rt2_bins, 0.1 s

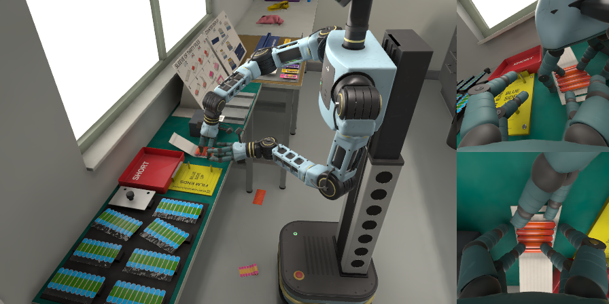R 546 -69 821, 19 -2 -98, 12 99 0, 76, tips 19 -44 131, 19 48 131, -19 20 131, -19 -20 131. L 511 11 854, 99 -1 -16, -8 -91 -40, 103, tips 19 88 118, 19 -31 131, -19 -15 131, -19 64 132. Base. Camera 335 1083 1675, 9 -79 -60, -100 -8 -3

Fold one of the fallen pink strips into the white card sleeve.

0 129 128 132 127 130 128 80 128 128 128 128 128 128 128 128 128 128 128 128 128 128 128 128 128 128 19 128 128 128 128 128 128 128 128 128 128 128 128 128 128 128
